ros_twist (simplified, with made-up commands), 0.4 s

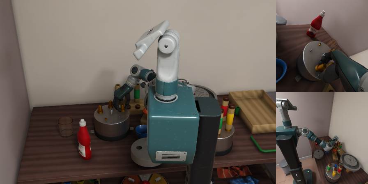R 241 -611 950, 0 1 -100, 89 45 0, 23, tips 15 28 124, 24 66 125, 5 64 125, -9 41 58, -21 41 53. Base. Camera 128 1001 2010, 1 -86 -51, -100 -2 1

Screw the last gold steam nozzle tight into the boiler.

twist: {linear: {x: -0.004, y: -0.002, z: 0.000}, angular: {x: -0.01, y: 0.01, z: -1.83}}
gripper: {position: 0.005}
thumb: {thumb_x: 0.000, thumb_y: 0.000, thumb_z: 0.000}
index: {index_x: 0.000, index_y: 0.000, index_z: 0.000}
middle: {middle_x: 0.000, middle_y: 0.000, middle_z: 0.000}
ring: {ring_x: -0.002, ring_y: 0.002, ring_z: -0.001}
little: {little_x: 0.000, little_y: 0.002, little_z: -0.005}
cmd_vel: {linear: {x: 0.000, y: 0.000}, angular: {z: 0.000}}
